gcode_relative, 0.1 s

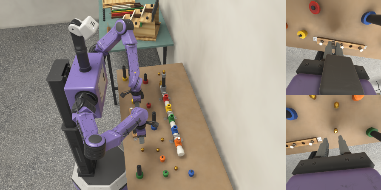R 359 -246 904, 0 0 -100, 15 -99 0, 34. L 325 19 902, 0 0 -100, 15 -99 0, 14. Base. Camera 435 -1176 2146, -4 72 -69, 100 2 -4

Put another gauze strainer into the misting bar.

T2 G91 G1 X22.3 Y3.2 Z5.1 A0.0 B0.0 C0.0 S10.9
